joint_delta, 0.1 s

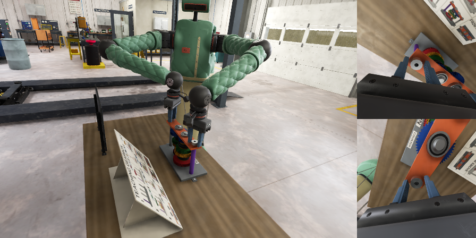R joints 85 28 -98 96 -96 80 -6, 787 -20 949, 0 0 -100, 97 -25 0, 41. L joints 93 20 -113 62 -77 72 9, 996 121 949, 0 0 -100, -51 -86 0, 40. Torso joints 753. Base. Camera 1712 137 1395, -89 -12 -43, -16 99 6

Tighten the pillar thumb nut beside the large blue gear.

R505500497501504498226500 L513497478502522490772500 T497 B500500500
